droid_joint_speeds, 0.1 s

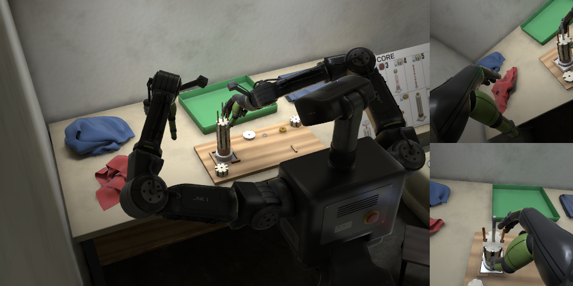R joints 119 8 -107 96 70 -61 127, 518 114 180, 15 48 -86, 96 -29 0, 59, tips 15 10 124, 23 83 125, 6 83 125, -10 41 63, -22 40 57. L joints 4 114 34 109 109 -82 32, 378 355 327, 0 0 -100, -100 0 0, 96, tips 15 12 123, 21 -106 124, 4 -106 125, -13 -107 122, -28 -104 102. Torso joints 296. Base. Camera -787 631 1180, 74 -27 -62, -37 -93 -4

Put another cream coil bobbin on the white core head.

[0.10, 0.41, -0.10, 0.47, -0.10, -0.12, 0.29, 0.39, 0.000, 0.000, 0.000, 0.000, 0.000, 0.000, 0.000, 0.000, 0.000, 0.000, 0.000, 0.000, 0.000, 0.000, 0.000, 0.00, -0.02, -0.01, 0.01, -0.01, 0.00, 0.00, 0.00, 0.000, 0.000, 0.000, 0.000, 0.000, 0.000, 0.000, 0.000, 0.000, 0.000, 0.000, 0.000, 0.000, 0.000, 0.000, 0.005, 0.000, 0.000, 0.00]
